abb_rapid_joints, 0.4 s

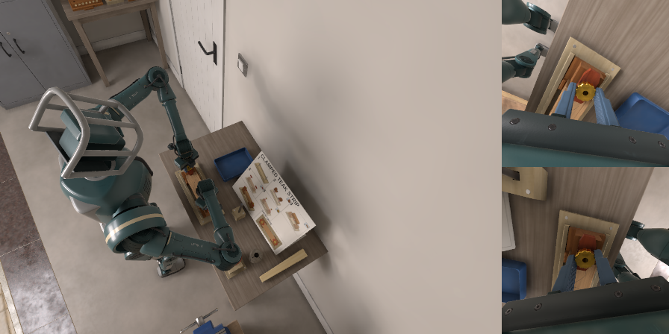R joints 62 38 -92 119 -118 84 146, 332 -115 908, -1 0 -100, -90 -44 1, 31. L joints 96 25 -130 118 -105 55 -157, 333 105 909, 1 0 -100, 96 29 1, 31. Torso joints 502. Base. Camera 172 -546 2189, 31 35 -88, 86 -50 10
T_ROB_R: MoveAbsJ [62.5,38.4,-92.5,118.6,-118.0,83.7,146.2], vmax, fine, tool0;
T_ROB_R: g_MoveTo 30.7;
T_ROB_L: MoveAbsJ [96.1,25.1,-130.3,118.4,-105.2,54.6,-156.9], vmax, fine, tool0;
T_ROB_L: g_MoveTo 31.0;
Set_torso [502.4];
Set_base [0.0,0.0,0.0];

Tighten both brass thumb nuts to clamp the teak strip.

T_ROB_R: MoveAbsJ [62.6,38.4,-92.2,118.2,-117.9,83.6,145.9], vmax, fine, tool0;
T_ROB_R: g_MoveTo 0.0;
T_ROB_L: MoveAbsJ [96.2,25.0,-130.5,118.3,-104.9,54.9,-157.1], vmax, fine, tool0;
T_ROB_L: g_MoveTo 0.0;
